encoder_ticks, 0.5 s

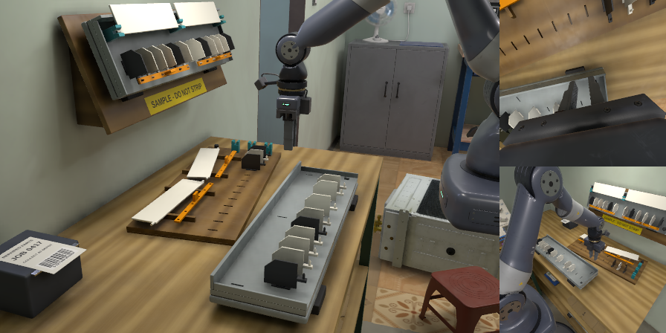R joints -3 42 85 0 54 0, 528 23 127, -1 0 -100, 5 -100 -1, 23. Torso joints 530. Base. Camera 265 1096 467, 30 -89 -34, -94 -33 2
2018,2523,3018,2053,2659,2045,23,530,0,0,2048

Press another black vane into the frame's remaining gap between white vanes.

2099,2698,2719,2047,2779,1927,23,530,0,0,2048
